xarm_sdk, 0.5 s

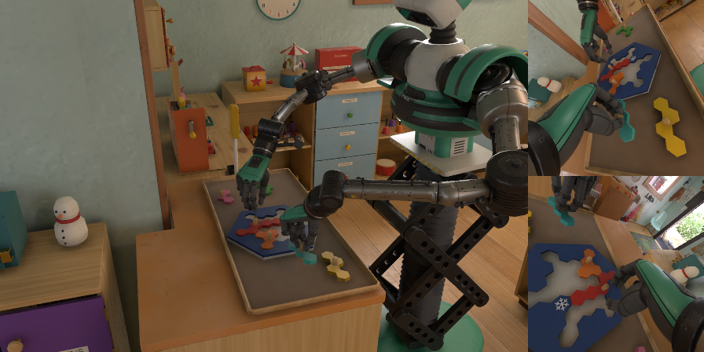R 532 -47 857, 3 6 -100, 73 68 6, 27, tips 15 26 124, 23 67 125, 7 68 125, -10 40 66, -22 39 59. L 482 193 866, 0 -1 -100, -33 94 -1, 6, tips 15 -35 125, 24 -54 125, 6 -57 125, -10 -41 61, -22 -40 55. Base. Camera 819 1051 1485, -24 -87 -43, -96 28 -2
right.set_servo_cartesian([532.0, -47.3, 856.8, 176.4, -1.2, 132.8])
right.set_gripper_position(239)
right.move_thumb(14.9, 25.9, 124.4)
right.move_index(23.1, 67.4, 124.9)
right.move_middle(6.5, 68.3, 125.3)
right.move_ring(-9.8, 40.1, 65.7)
right.move_little(-21.6, 38.9, 59.2)
left.set_servo_cartesian([481.7, 192.8, 866.1, -179.5, -0.1, -160.9])
left.set_gripper_position(50)
left.move_thumb(14.9, -35.3, 124.7)
left.move_index(24.0, -54.3, 125.1)
left.move_middle(5.8, -57.5, 125.1)
left.move_ring(-10.3, -40.9, 61.1)
left.move_little(-21.6, -40.3, 55.3)
base.move(0.0, 0.0, 0.0)

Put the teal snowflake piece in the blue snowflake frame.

right.set_servo_cartesian([490.7, -172.0, 855.4, 178.2, 0.8, 171.4])
right.move_thumb(14.9, 25.3, 124.5)
right.move_middle(6.5, 68.5, 125.2)
right.move_ring(-9.9, 40.0, 65.8)
right.move_little(-21.4, 38.9, 59.1)
left.set_servo_cartesian([452.9, 97.3, 866.4, -179.5, -0.5, -123.8])
left.set_gripper_position(0)
left.move_thumb(14.7, -38.6, 123.9)
left.move_index(23.7, -52.6, 124.5)
left.move_middle(5.8, -55.2, 124.3)
left.move_ring(-10.2, -40.7, 63.1)
left.move_little(-20.6, -39.3, 56.3)
base.move(0.0, -0.1, 0.0)
